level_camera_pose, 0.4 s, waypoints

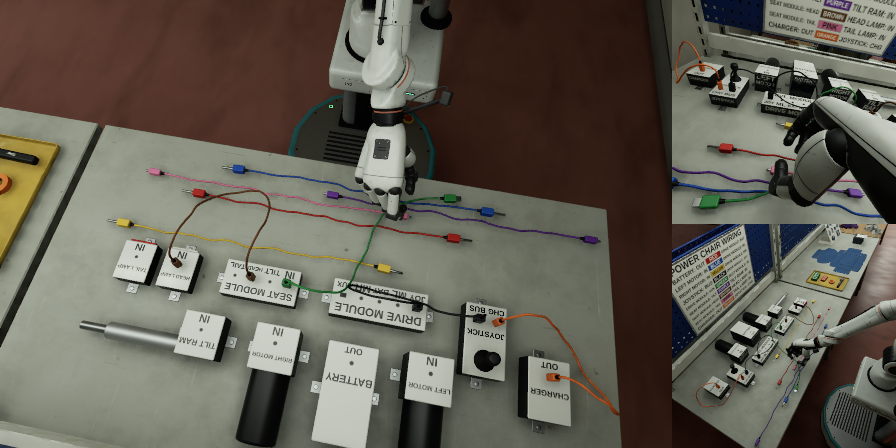R 171 857 401, 37 91 -19, -39 -4 -92, 14, tips 24 41 154, 25 92 156, 9 61 105, -14 57 94, -30 55 85. Base. Camera 1790, 1 93 37, 100 -1 0
R543714350537591481461496408014t500500500i500500500m500500500r500500500l500500500 B500500500

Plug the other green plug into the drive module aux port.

R563723362543590506511502401015t501500500l500500501
